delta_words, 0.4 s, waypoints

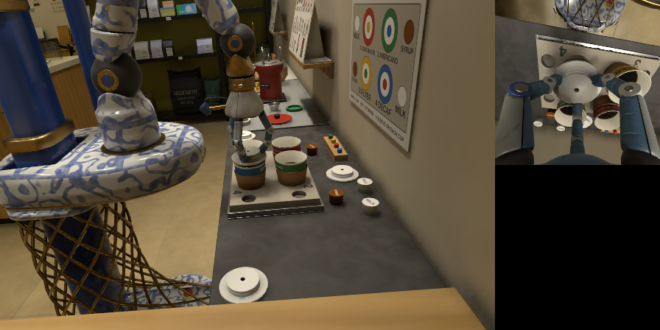R -28 323 768, 0 100 0, 35 0 94, 51, tips 0 -35 147, 28 16 147, -29 16 146. Base. Camera 453, -4 43 90, 100 9 0

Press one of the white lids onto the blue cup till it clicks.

R down 12 tipaway 0 close 15t500510497i486493495m514492495 B500500500
